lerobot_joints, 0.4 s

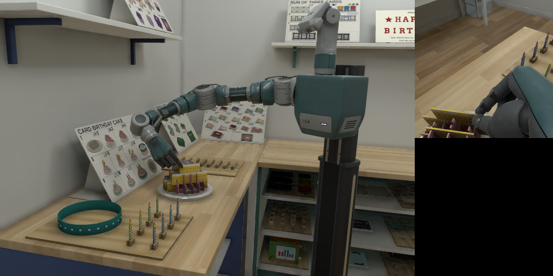R joints 81 57 -99 60 143 -92 -57, 479 -300 130, -61 23 -76, 37 93 -3, 0, tips 16 41 125, 17 54 126, 6 44 68, -10 41 61, -22 40 55. Torso joints 683. Base. Camera 1180 802 504, -59 -78 -20, -80 60 2
{"j1.pos": 80.5, "j2.pos": 56.5, "j3.pos": -98.9, "j4.pos": 59.8, "j5.pos": 142.5, "j6.pos": -91.7, "j7.pos": -57.4, "grip.pos": 0, "thumb_x.pos": 15.8, "thumb_y.pos": 40.8, "thumb_z.pos": 124.8, "index_x.pos": 16.7, "index_y.pos": 53.7, "index_z.pos": 126.1, "middle_x.pos": 6.4, "middle_y.pos": 44.0, "middle_z.pos": 67.9, "ring_x.pos": -10.3, "ring_y.pos": 40.7, "ring_z.pos": 61.2, "little_x.pos": -21.6, "little_y.pos": 40.2, "little_z.pos": 55.4, "t1.pos": 682.7, "forward.pos": 0.0, "left.pos": 0.0, "turn_left.pos": 0.0}

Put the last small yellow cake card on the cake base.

{"j1.pos": 79.2, "j2.pos": 56.0, "j3.pos": -98.7, "j4.pos": 58.9, "j5.pos": 142.4, "j6.pos": -91.2, "j7.pos": -58.5, "grip.pos": 0, "thumb_x.pos": 17.2, "thumb_y.pos": 46.6, "thumb_z.pos": 123.0, "index_x.pos": 17.6, "index_y.pos": 47.3, "index_z.pos": 124.1, "middle_x.pos": 6.4, "middle_y.pos": 44.0, "middle_z.pos": 68.7, "ring_x.pos": -10.4, "ring_y.pos": 40.9, "ring_z.pos": 60.9, "little_x.pos": -21.2, "little_y.pos": 40.1, "little_z.pos": 55.4, "t1.pos": 682.8, "forward.pos": 0.0, "left.pos": 0.0, "turn_left.pos": 0.0}
